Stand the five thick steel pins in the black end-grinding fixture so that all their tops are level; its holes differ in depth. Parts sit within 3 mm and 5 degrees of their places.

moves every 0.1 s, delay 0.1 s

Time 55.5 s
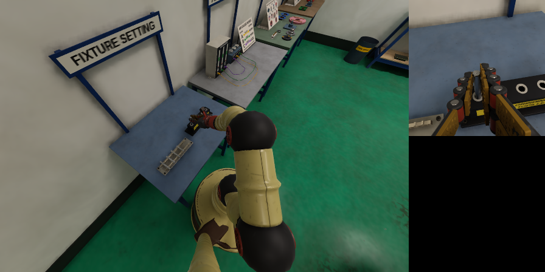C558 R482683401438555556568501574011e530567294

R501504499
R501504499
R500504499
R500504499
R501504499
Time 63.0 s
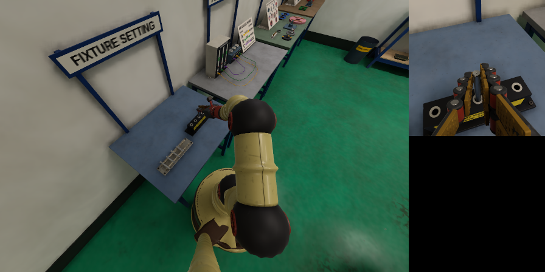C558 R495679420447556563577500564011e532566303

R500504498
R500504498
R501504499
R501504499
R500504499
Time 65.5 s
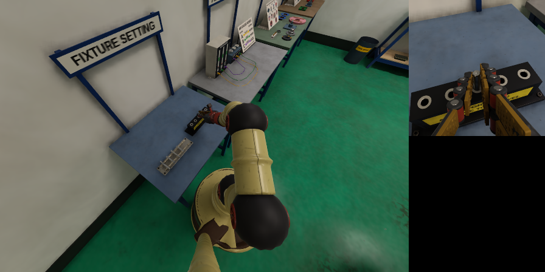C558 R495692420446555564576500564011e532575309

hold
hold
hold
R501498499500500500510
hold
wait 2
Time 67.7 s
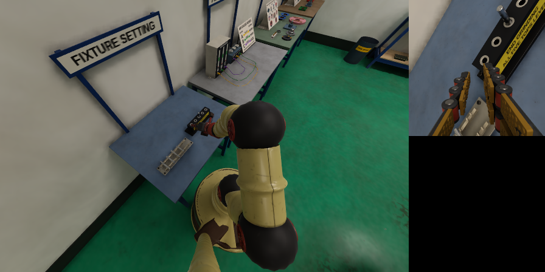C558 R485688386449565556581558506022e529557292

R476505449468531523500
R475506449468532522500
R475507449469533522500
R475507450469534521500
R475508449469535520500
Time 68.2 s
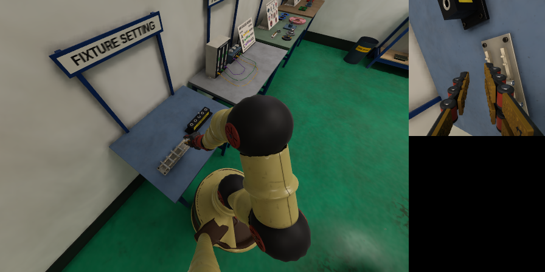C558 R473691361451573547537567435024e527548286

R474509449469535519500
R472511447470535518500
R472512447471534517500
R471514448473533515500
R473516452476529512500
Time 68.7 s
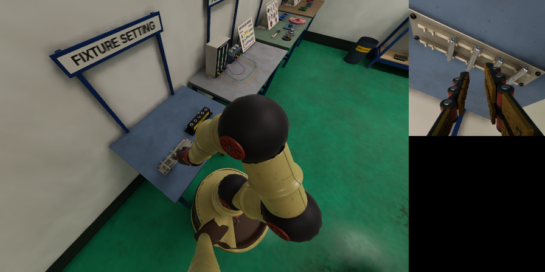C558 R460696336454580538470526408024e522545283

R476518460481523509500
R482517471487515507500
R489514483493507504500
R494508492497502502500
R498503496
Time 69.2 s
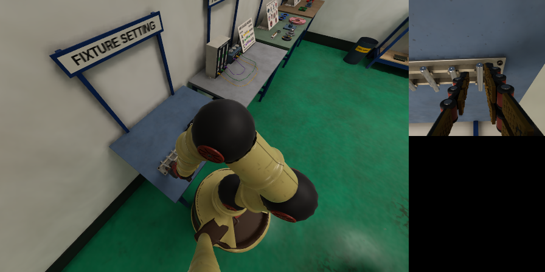C558 R451705322455583533442501418024e512548284

R500500498
hold
hold
R498503502
R496507503
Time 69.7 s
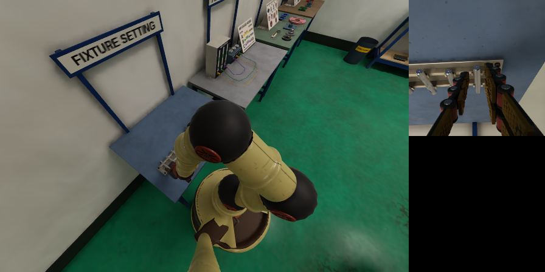C558 R450706321455583532442500418024e510549285

R495510504500501500500
R496509504
R498506503
R500503501
R501500500
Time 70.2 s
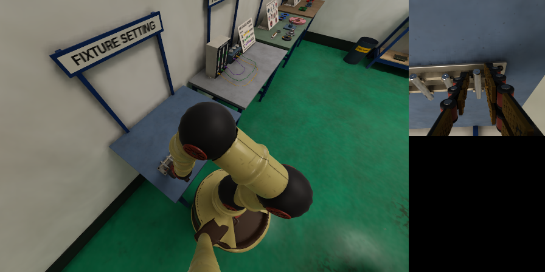C558 R448710323455583533442500419024e505553287

hold
hold
R501499500500500501476
hold
hold
R501498500500500500500
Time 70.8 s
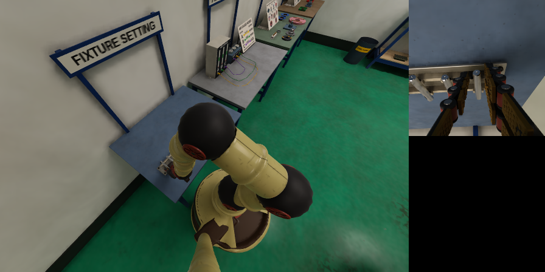C558 R448711323454583533442500419024e505553288

hold
hold
hold
hold
hold
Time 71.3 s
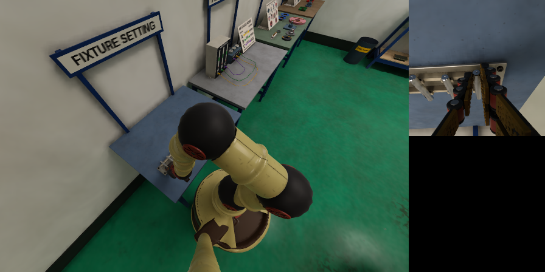C558 R447711323455583533442500419011e505553288

hold
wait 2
R502492500
R503483501501498499500
R507470508505493498500
R513459516510487496500
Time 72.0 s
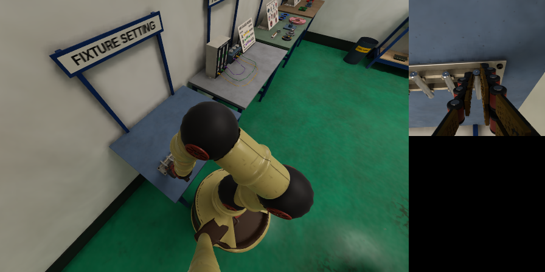C558 R448708323455583533442501418011e507551287

R522451527515480493500
R528446535520475490500
R531448541523473488500
R531452544525472487500
R531457548526471485500
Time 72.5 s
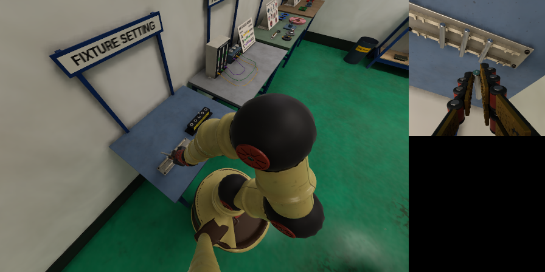C558 R457685336452580537476529407011e528539277

R532460552527470484500
R533462555528470482500
R534464556529469481500
R535468558530469480500
R534473559531469479500
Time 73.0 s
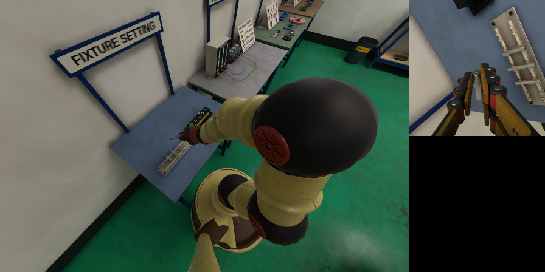C558 R472667360451574547535565433011e532531274

R533479561531470479500
R532483563530471478500
R531490565530472477500
R529497566529474477500
R528506566528475477500
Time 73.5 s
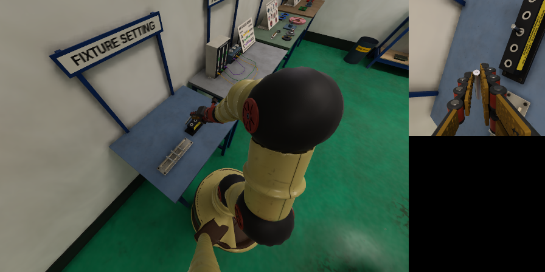C558 R488657391450566556579561499011e531534284

R526513565528477478500
R523524560526479479500
R519532552523482481500
R513536538519486484500
R508534525514490488500
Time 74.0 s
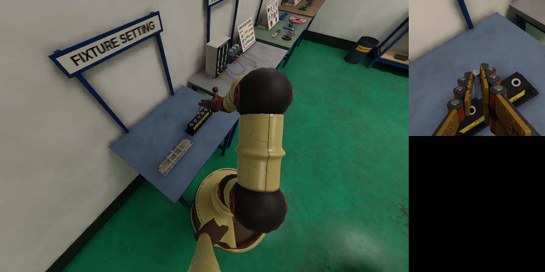C558 R499667421449558563584519551011e532550307

R504527511509495493500
R501517503
R500508499
hold
hold
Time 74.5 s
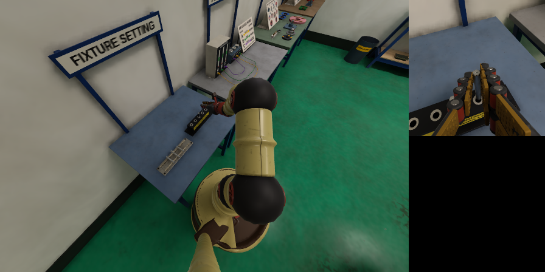C558 R502679429449555566580502560011e533561316

hold
R499499498
R499500498
R499501497501500499500
R499503497
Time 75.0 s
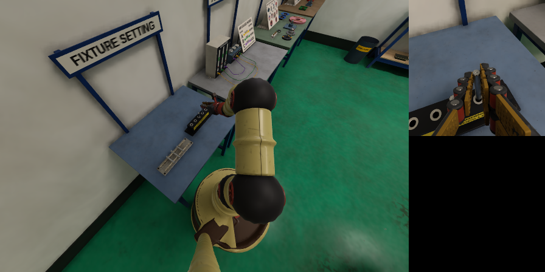C558 R501679429449555566580502560011e533561316

R499503497
R500504498
R500504499
R500504499
R500503498
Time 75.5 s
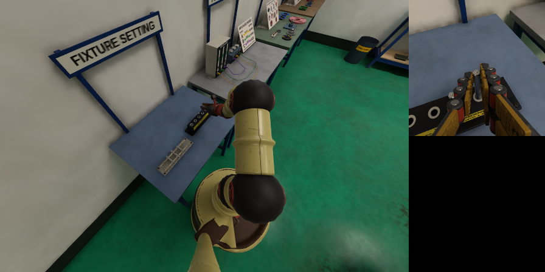C558 R501682428450555566580501560011e533563317

R500503498
R500504498
R500504499
R500504499
R500503499
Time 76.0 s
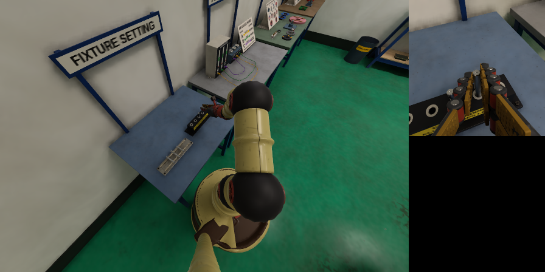C558 R501685428449555566580501560011e533565318

R500503498
R500504498
R500504498
R500504499
R500503499
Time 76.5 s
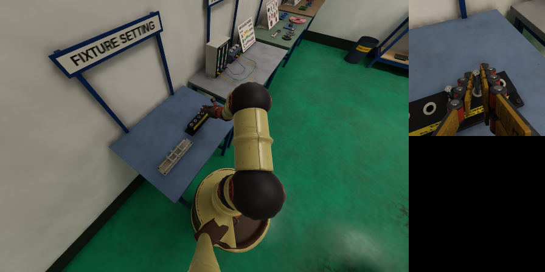C558 R501688428450555566580501560011e533566319

R500504498
R500506498
R500498499
hold
hold
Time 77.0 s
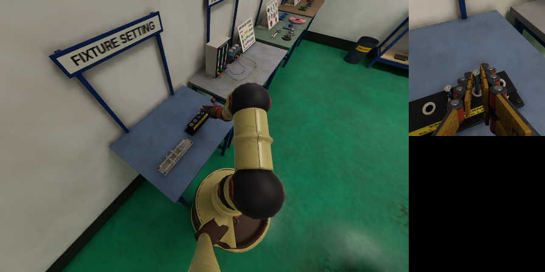C558 R501688429449555567580501560011e533567320

hold
hold
hold
R500494498
R500489498
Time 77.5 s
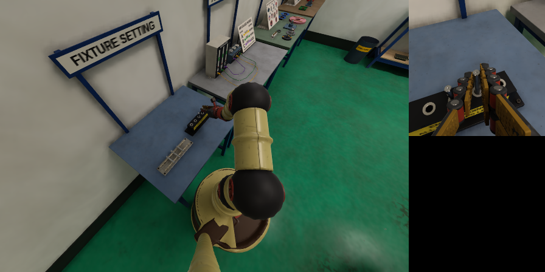C558 R501688428449555566580501560011e533567320

R500479498
R501473500
R505473507
R510480514500502500500
R514491520500503500500
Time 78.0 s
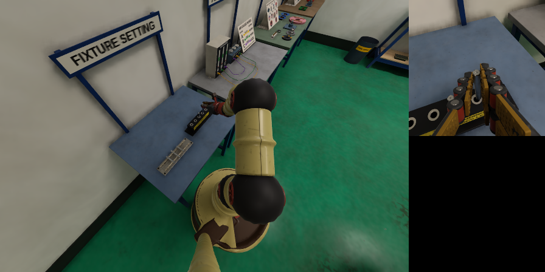C558 R503678430450555567580501560011e534561316

R515499520500503500500
R511504514501502500500
R506504507501502500500
hold
hold
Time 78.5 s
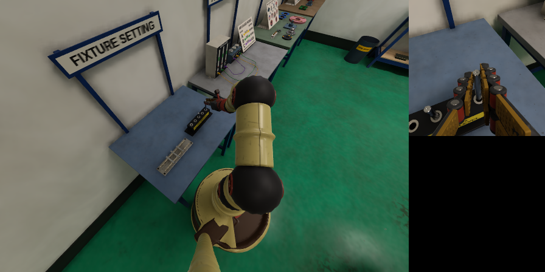C558 R508679437452555569583501556011e535563320

hold
R500498499
hold
R500499499
R500501498
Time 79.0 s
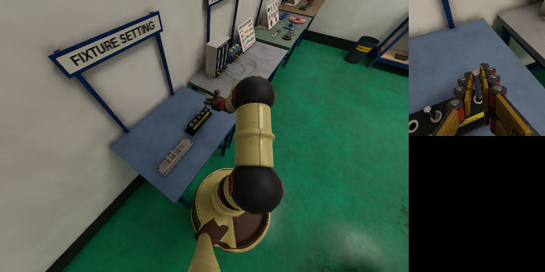C558 R508679437453555569583501556011e535563321

R500503498501500500500
R500503499
R500503499
R500504498
R500505498
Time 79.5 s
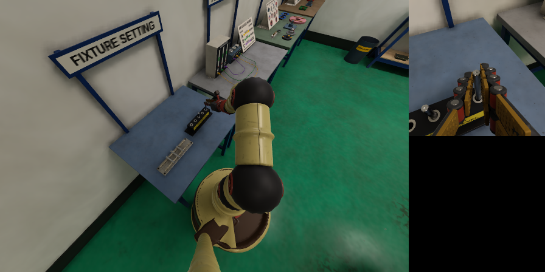C558 R508681438453555569583501556011e535565322

R500505498
R500503499
R500502498
R500503498
R499503498
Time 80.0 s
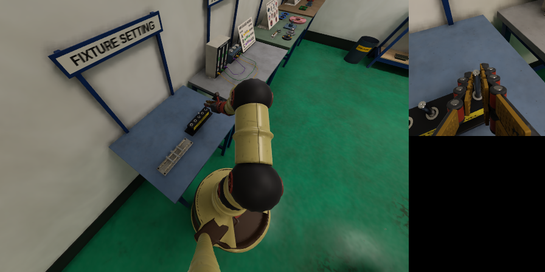C558 R508685437453555569583501556011e535566323

R499504499
R500504499
R500504498
R500503498
R500503498
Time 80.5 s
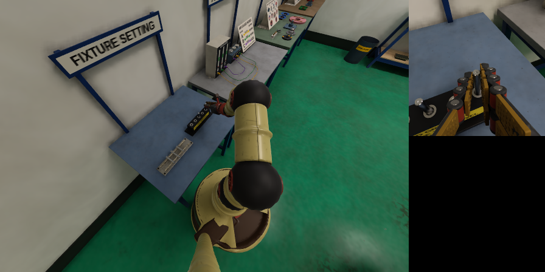C558 R508688437453555569583501556011e535568324

R500503499
R500504499
R500504499
R500504498
R500503498
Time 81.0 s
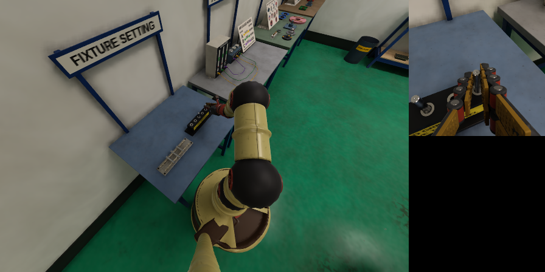C558 R508690437453555569583501556011e535570325

R500504498
R500504499
R500503499
R500504498
R500505498
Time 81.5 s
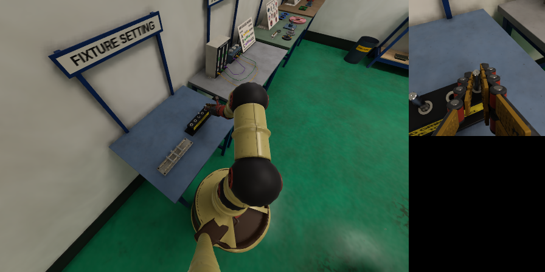C558 R508692438452554569583501556011e535572327

R500498499
hold
hold
hold
hold
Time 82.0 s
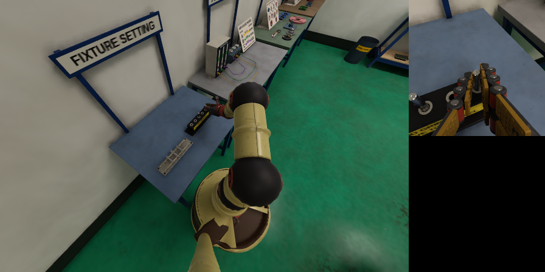C558 R508692438453555569583501556011e535572326

hold
R500499498500500500510
hold
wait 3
R499498499
hold
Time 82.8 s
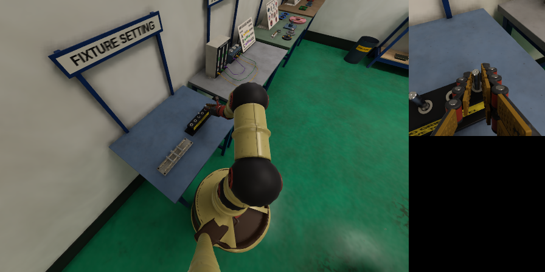C558 R508693437452554569583501556018e535572326

hold
R501496497
R503492495
R504488488498502503500
R501485476492506508500
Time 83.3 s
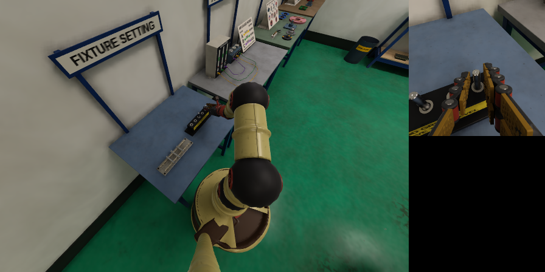C558 R508692437452555569583501556021e536571325

R495487463486511513500
R486490452480517519500
R479496445475522524503
R475499443472525526500
R475501445471526527500
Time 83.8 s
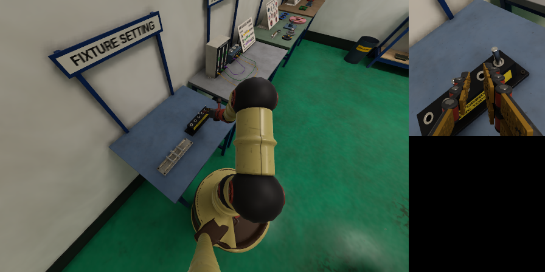C558 R504687419453560565588535532021e533559315

R476503448471527526500
R476504449470528526500
R476505450470529525500
R475505450470531525500
R475506451470531523500
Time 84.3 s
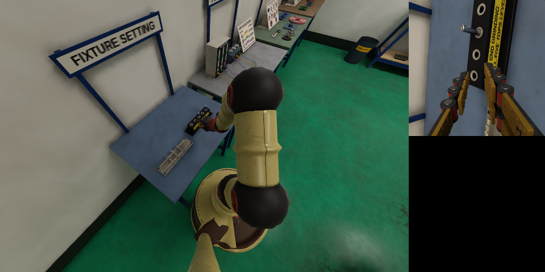C558 R492689393453569556563570466024e529548307

R475507451470532522500
R475508451470532521500
R474509450470533521500
R473510449471534519500
R473512449471533518500
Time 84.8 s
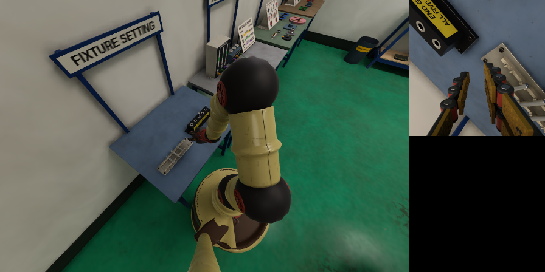C558 R480692369454577545502551414024e522542304

R472514449473531516500
R473516452476528514500
R476517460481523510500
R482517471486516507500
R489514483492508504500
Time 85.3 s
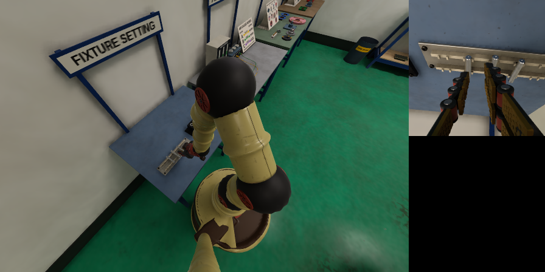C558 R467700346455582535448508415024e512542303

R494510492
hold
hold
hold
R501499500
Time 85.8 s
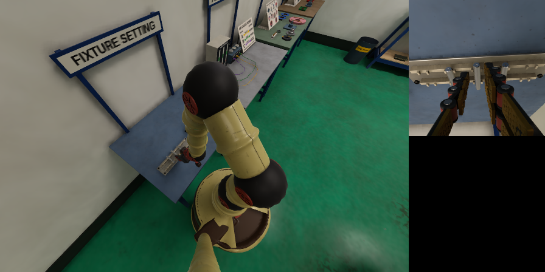C558 R464705342455583532442500419024e506545305

hold
R500503501
R499507501
R498510502
R497510503
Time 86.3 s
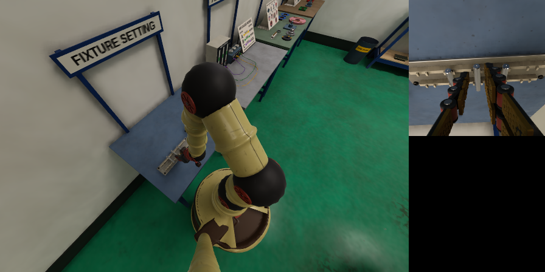C558 R463706342455583532442500418024e505546307

R498508503
R499505502
R500501501
hold
R501499499500500500476
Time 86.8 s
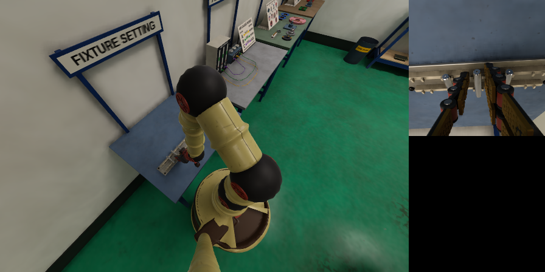C558 R462710343455583532442500418024e502550310

hold
hold
hold
hold
hold
hold
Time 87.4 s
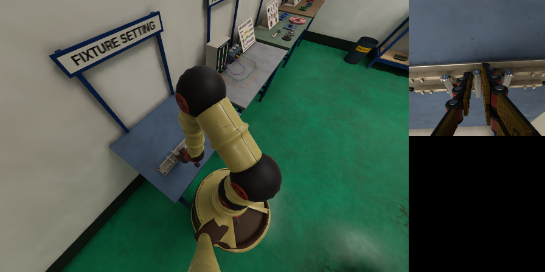C558 R461710343455583532442500418012e502550310

hold
hold
hold
R502492500
R502484501502497500500
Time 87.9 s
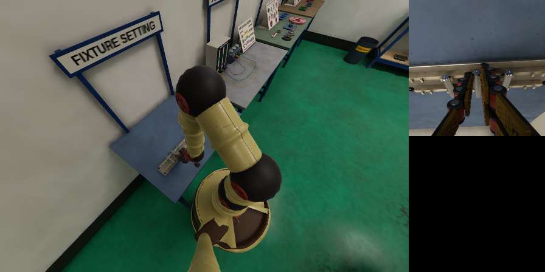C558 R461710343455583532442500418011e501550310

R503475507508488497500
R506469514516478494500
R509467522523468490500
R512468529528463487500
R512471533531460485500
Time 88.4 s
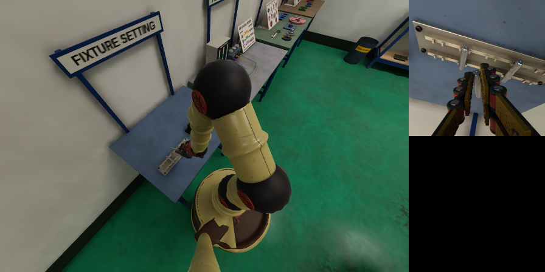C558 R464698350451580536474526407011e511543303

R512474533533460484500
R513478532534461483500
R513480531534462482500
R513481532535462481500
R513482532535463480500
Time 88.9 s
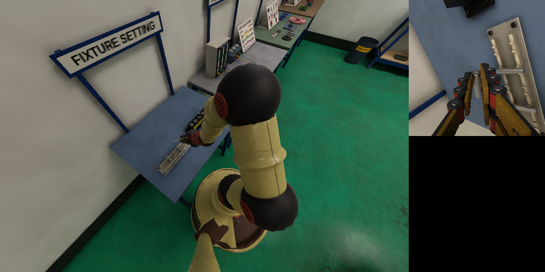C558 R469686366446572544545568443011e522541297

R514484533536464480500
R514484533536465479500
R515486535537466478500
R515487536537468478500
R515490537536470478500
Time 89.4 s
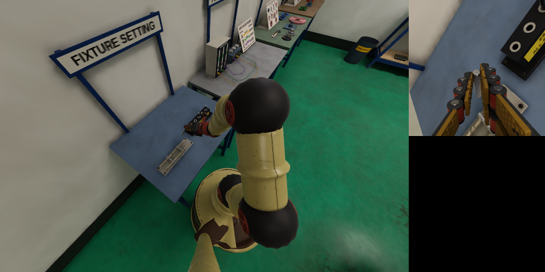C558 R476679383441563551580553526011e527546295

R515492537534473478500
R514497534529477481500
R512503528523483485500
R508508517513491492500
R504509507506497497500
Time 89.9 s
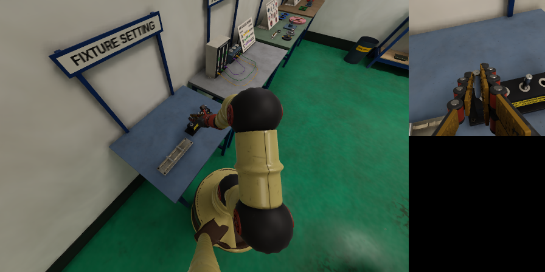C558 R482679400438555556569503573011e529555300

R501506501
hold
hold
hold
hold
hold
